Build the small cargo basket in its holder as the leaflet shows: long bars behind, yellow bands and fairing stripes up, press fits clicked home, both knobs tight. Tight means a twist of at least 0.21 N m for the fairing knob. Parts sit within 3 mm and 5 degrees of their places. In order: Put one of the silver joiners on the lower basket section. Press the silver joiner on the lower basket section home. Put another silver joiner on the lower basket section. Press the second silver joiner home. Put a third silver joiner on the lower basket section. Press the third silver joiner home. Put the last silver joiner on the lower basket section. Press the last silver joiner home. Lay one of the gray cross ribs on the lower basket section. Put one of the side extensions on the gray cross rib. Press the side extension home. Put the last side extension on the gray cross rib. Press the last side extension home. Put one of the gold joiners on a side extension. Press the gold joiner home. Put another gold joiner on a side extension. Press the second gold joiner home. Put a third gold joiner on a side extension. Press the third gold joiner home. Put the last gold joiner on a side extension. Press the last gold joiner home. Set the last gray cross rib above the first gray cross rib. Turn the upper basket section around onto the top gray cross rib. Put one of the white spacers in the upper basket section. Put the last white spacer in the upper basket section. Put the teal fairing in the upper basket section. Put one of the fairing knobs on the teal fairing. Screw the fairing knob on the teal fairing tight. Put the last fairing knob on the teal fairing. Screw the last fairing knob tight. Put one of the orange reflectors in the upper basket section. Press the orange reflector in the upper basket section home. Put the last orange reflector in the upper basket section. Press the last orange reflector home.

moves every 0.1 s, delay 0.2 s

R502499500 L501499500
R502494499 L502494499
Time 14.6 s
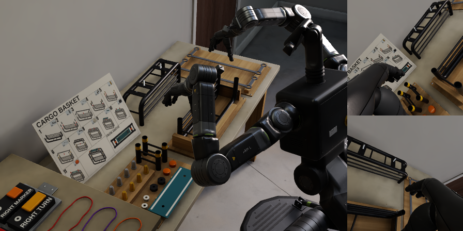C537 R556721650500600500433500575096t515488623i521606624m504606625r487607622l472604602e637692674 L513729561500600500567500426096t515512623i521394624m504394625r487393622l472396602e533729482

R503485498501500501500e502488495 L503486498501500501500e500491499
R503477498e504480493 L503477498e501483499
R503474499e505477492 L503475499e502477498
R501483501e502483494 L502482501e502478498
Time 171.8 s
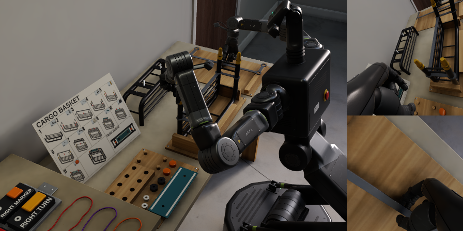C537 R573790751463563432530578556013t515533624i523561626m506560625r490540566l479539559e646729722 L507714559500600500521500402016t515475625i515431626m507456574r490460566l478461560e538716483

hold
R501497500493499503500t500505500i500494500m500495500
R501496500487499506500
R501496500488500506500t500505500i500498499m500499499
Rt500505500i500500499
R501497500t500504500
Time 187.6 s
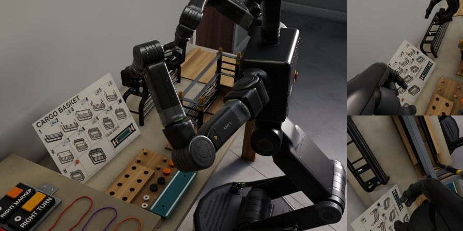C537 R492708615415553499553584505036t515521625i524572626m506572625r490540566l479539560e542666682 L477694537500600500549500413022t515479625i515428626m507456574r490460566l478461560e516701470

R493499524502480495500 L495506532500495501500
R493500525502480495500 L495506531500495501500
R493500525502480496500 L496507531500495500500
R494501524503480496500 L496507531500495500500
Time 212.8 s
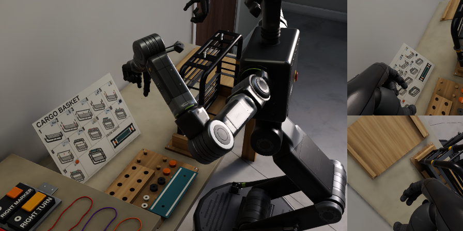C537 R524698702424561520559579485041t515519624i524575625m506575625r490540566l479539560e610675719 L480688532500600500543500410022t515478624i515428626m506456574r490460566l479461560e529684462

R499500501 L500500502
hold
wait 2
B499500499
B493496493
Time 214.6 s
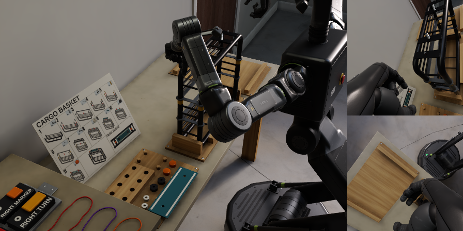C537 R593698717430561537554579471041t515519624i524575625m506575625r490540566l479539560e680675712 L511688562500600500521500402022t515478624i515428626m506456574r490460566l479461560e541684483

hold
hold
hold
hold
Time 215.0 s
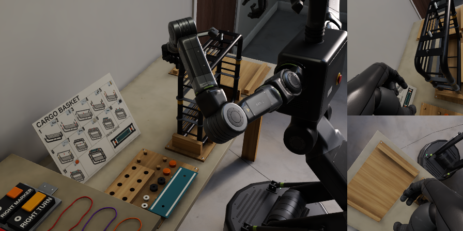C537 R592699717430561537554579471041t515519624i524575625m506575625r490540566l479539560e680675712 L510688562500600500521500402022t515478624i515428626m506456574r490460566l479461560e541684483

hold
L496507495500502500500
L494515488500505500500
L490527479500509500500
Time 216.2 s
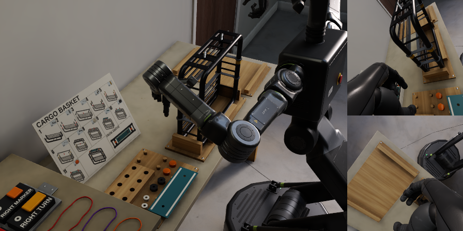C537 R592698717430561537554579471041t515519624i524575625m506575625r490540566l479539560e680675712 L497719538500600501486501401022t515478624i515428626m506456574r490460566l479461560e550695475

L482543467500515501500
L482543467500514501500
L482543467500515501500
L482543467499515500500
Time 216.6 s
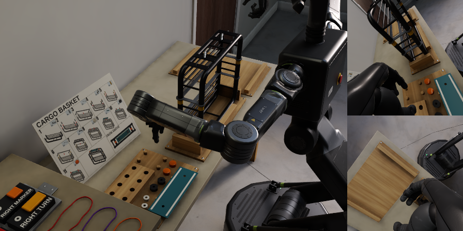C537 R592698716430561537554579471041t515519624i524575625m506575625r490540566l479539560e680675712 L490737525500600501467501406022t515478624i515428626m506456574r490460566l479461560e549695476

L483543468499514500500
L484545469499512500500
L485545472500509501500e475499521
L488542478500507501500
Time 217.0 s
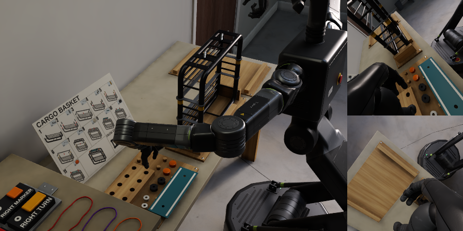C537 R592698716430561537554579471041t515519624i524575625m506575625r490540566l479539560e680675712 L483755512501600500450501413022t515478624i515428626m506456574r490460566l479461560e541694482

L491537483500506501500
L495535489499505501500
L496532493499505501500
L498531496499504501500e488521516
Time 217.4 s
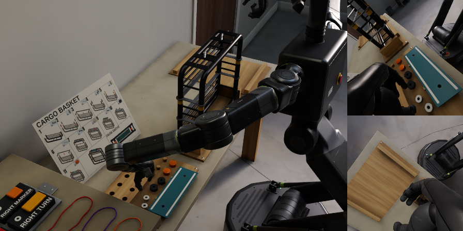C537 R592699716430561537554579471041t515519624i524575625m506575625r490540566l479539560e680675712 L479771504501600501443501418022t515478624i515428626m506456574r490460566l479461560e532697491

L499531498500504500500e491524517
L500529498e494523515
L500524500e495520512
L500513500
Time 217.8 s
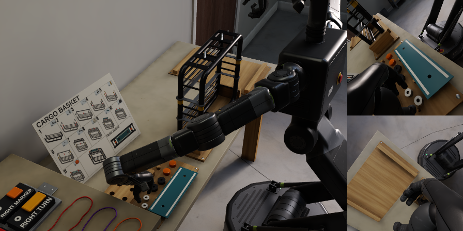C537 R592699716430561537554579471041t515519624i524575625m506575625r490540566l479539560e680675712 L479782503501600500439501421022t515478624i515428626m506456574r490460566l479461560e529703496

hold
hold
hold
hold
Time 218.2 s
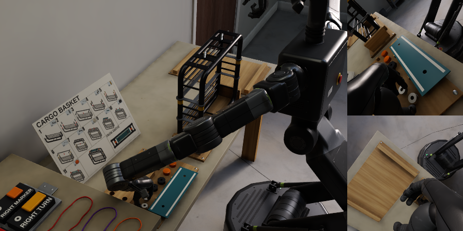C537 R592698717430561537554579471041t515519624i524575625m506575625r490540566l479539560e680675712 L478788503501600500439501421022t515478624i515428626m506456574r490460566l479461560e527709500

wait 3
L501508501t500496500i500505500
L501517501
L501516501t500496500i500506500
Lt500496500i500506500
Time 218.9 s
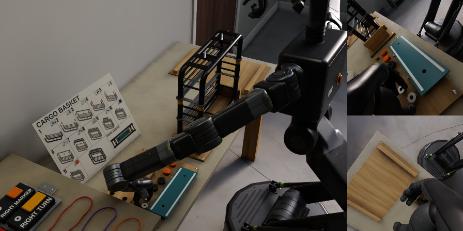C537 R592698716430561537554579471041t515519624i524575625m506575625r490540566l479539560e680675712 L479791503501600500439500421017t515476624i515431626m506456574r490460566l479461560e527711502

Li500506500
Lt500497500i500506500
Lt499496500i500506500
Lt500496500i501506500
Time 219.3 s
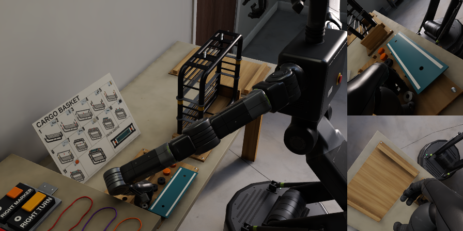C537 R592699717430561537554579471041t515519624i524575625m506575625r490540566l479539560e680675712 L479793503501600500439501421011t515472624i516437626m506456574r490460566l479461560e526713503

Lt500498500i500504499l500500499
Lt501494498i501508497m500500498r500500498l500499498
Lt501490497i501510496m500500497r500500497l501500497
Lm500500497r500500497l501500497
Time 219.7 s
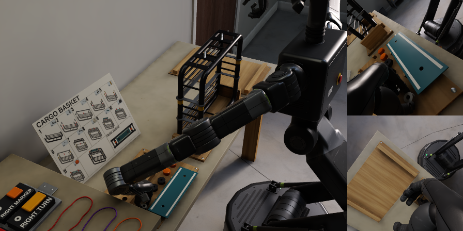C537 R592699717430561537554579471041t515519624i524575625m506575625r490540566l479539560e680675712 L479793503501600500439500421009t515472625i515440626m506456574r490460566l479461559e526713503

Lt501488497i502510497m500500497r500500497l501500497
Lm500500497r500500497
Lm500500497r500500497l500500498
L501493501m500500497r500500497l500500498
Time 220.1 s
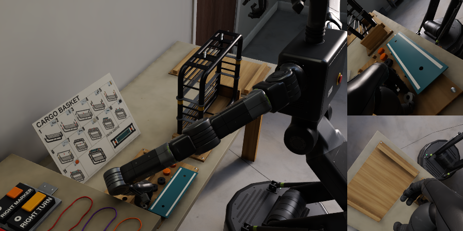C537 R592699717430561537554579471041t515519624i524575625m506575625r490540566l479539560e680675712 L479793503501600500439500421008t515471624i516440626m506456570r490460562l479461556e526713503

L501483501
L500469500m500500497r500499497l500499498
L501457501
L502449504500498500500m500500497l500499498
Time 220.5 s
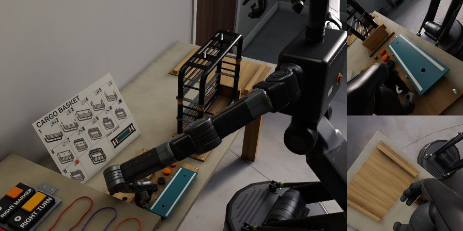C537 R592699717430561537554579471041t515519624i524575625m506575625r490540566l479539560e680675712 L479789503501600500439500421008t515471624i516440626m506456567r490460559l479461554e527711501

L505446508500497500500m500500497r500499498l500499499
L508445514500496500500
L511445520500496500500
L513447526500495500500m500499499r499498499l500499499
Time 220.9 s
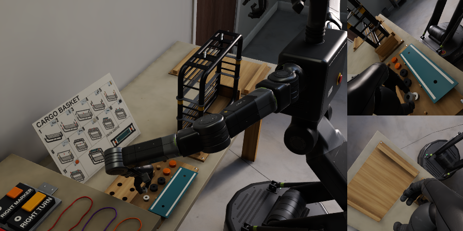C537 R592699716430561537554579471041t515519624i524575625m506575625r490540566l479539560e680675712 L479769505500600500441500419008t515471624i516440626m506456564r490459557l478459552e533700491

L516450531500495499500
L518452535500494499500
L518453536500493499500
L518453536501492500500
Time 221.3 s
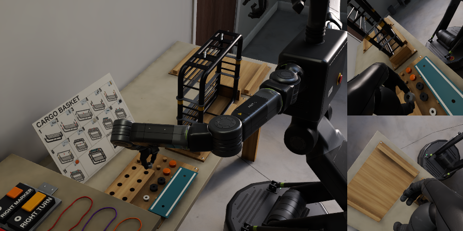C537 R592698716430561537554579471041t515519624i524575625m506575625r490540566l479539560e680675712 L486747517500600499447500415008t515471624i516440626m506455562r490457556l478458551e543694480

L518454536501492500500
L518454536501492500500
L518453536500492499500
L518454536500492499500
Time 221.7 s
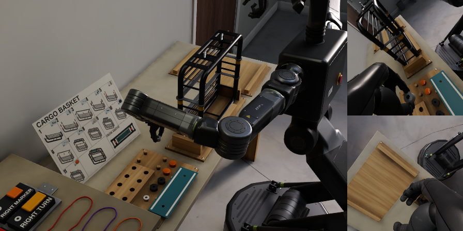C537 R592698716430561537554579471041t515519624i524575625m506575625r490540566l479539560e680675712 L493729531499600500457500410008t515471624i516440626m506455562r490457556l478458551e546693478

L518453536500492499500
L518454536501492500500
L518454536501492500500
L519455537500492500500
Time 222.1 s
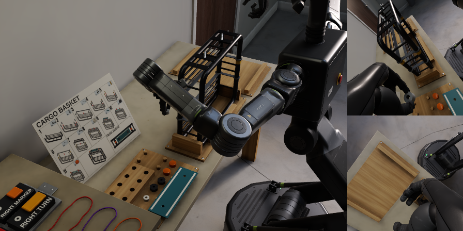C537 R592699717430561537554579471041t515519624i524575625m506575625r490540566l479539560e680675712 L500710545500600500467500406008t515471624i516440626m506455562r490457556l478458551e543692480

L519458539500492499500t502489498e484486516
L521462543500491499500e485483518
L524469546500491499500
L526478549500491500500
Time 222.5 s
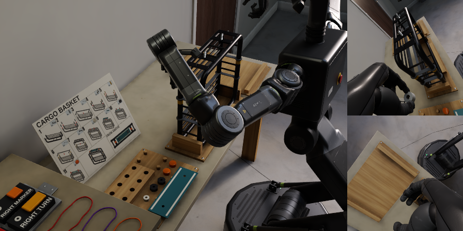C537 R592698717430561537554579471041t515519624i524575625m506575625r490540566l479539560e680675712 L507695558500600500476500403008t516471624i516440626m506455562r490457556l478458551e539688484

L527486552501492500500
L528493553501492500500
L528497553501492500500e485484525
L528499553500492500500e485481528
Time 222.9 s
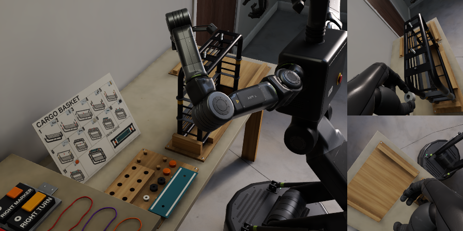C537 R592699717430561537554579471041t515519624i524575625m506575625r490540566l479539560e680675712 L517688578500600500487500401008t516471625i516440626m506455562r490457556l478458551e532682492

L528500553500492500500e485479533
L528500554501492500500e485479539
L528500553501492500500e487479540
L528500552501492500500e490476545
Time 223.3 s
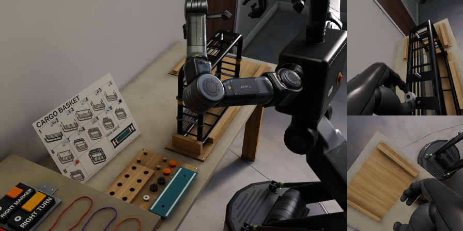C537 R592699717430561537554579471041t515519624i524575625m506575625r490540566l479539560e680675712 L530687602500600499500499400008t516471625i516440626m506455562r490457556l478458551e524672508

L529500553501492500500e493474548
L528499553501492500500
L528499552501492500500
L527500551501492500500
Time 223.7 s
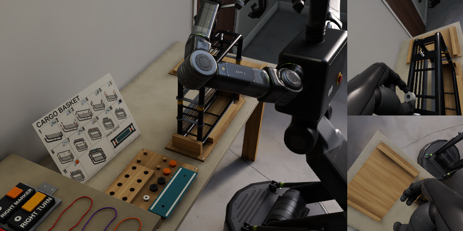C537 R592699717430561537554579471041t515519624i524575625m506575625r490540566l479539560e680675712 L541688623500600499511499401008t516471625i516440626m506455562r490457556l478458551e521662527

L526502550501493500500e507480552
L523505543501495500500e509484546
L518508531e508490534
L511507518
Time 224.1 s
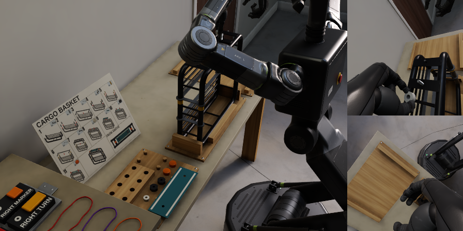C537 R592699717430561537554579471041t515519624i524575625m506575625r490540566l479539560e680675712 L552689643501600499520499402008t516471625i516440626m506455562r490457556l478458551e524655548

L504503507
hold
hold
hold
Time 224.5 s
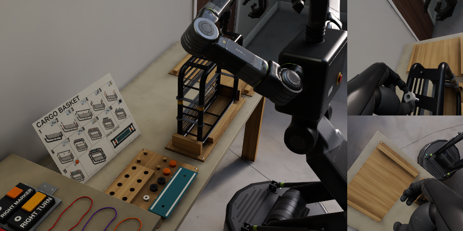C537 R592699717430561537554579471041t515519624i524575625m506575625r490540566l479539560e680675712 L555691648501600500520500402008t516471625i516440626m506455562r490457556l478458551e525654553

hold
hold
L500499497
hold
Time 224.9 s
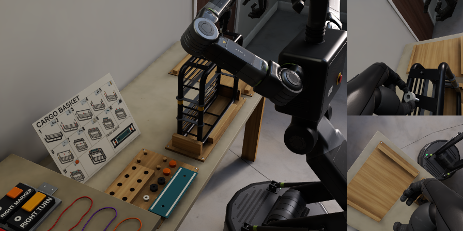C537 R592699717430561537554579471041t515519624i524575625m506575625r490540566l479539560e680675712 L555691648501600500520500402008t516471625i516440626m506455562r490457556l478458551e525654553

L500499497
hold
hold
L500503500499499501500
L500508501499500502500
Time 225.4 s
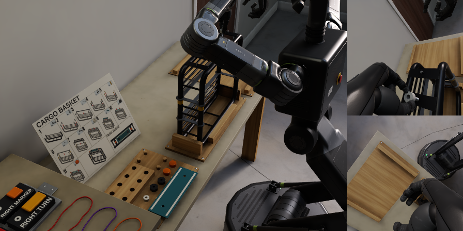C537 R592699717430561537554579471041t515519624i524575625m506575625r490540566l479539560e680675712 L555691648501600500520500402008t516471625i516440626m506455562r490457556l478458551e525654553

L500512501
L500513499
L500515498
L500515498
